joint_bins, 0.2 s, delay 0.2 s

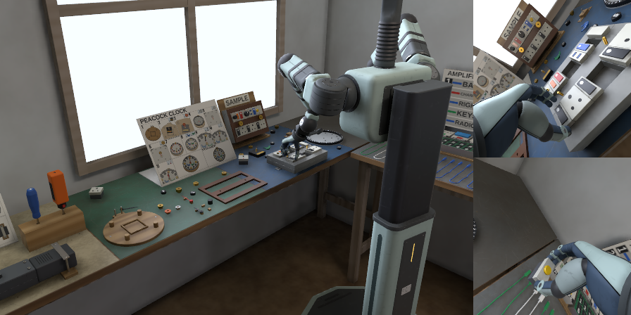R joints 134 26 -3 104 37 7 31, 485 -460 188, 0 0 -100, 45 -89 0, 40, tips 13 12 104, 20 65 105, 6 65 105, -8 36 47. L joints 103 -8 37 104 55 31 35, 466 61 65, 1 1 -100, -97 -23 -1, 48, tips 12 -8 104, 20 -69 105, 5 -69 105, -9 -35 49. Torso joints 814. Base. Camera -911 1069 800, 81 -43 -40, -48 -88 -2

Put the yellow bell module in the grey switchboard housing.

126 113 143 135 118 136 112 79 128 128 128 128 128 128 128 128 128 128 128 128 142 162 117 152 115 139 107 134 128 128 128 128 128 128 128 128 128 128 128 130 129 128 128 128
